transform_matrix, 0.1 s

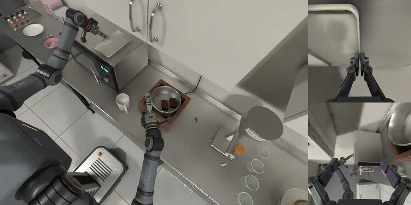R 545 -175 1217, 71 69 -15, -4 -18 -98, 106. L 743 352 1209, 58 -2 -81, 0 100 -3, 2. Camera 262 -368 1860, 40 23 -89, 60 -79 7
right matrix: 0.702 -0.040 0.711 0.545 -0.706 -0.177 0.686 -0.175 0.099 -0.983 -0.152 1.217; gripper: 0.106
left matrix: -0.812 0.002 0.583 0.743 -0.015 1.000 -0.024 0.352 -0.583 -0.028 -0.812 1.209; gripper: 0.002

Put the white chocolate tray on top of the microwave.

right matrix: 0.702 -0.040 0.712 0.545 -0.706 -0.177 0.686 -0.174 0.099 -0.983 -0.152 1.217
left matrix: -0.812 0.002 0.583 0.742 -0.016 1.000 -0.025 0.352 -0.583 -0.030 -0.812 1.206; gripper: 0.000
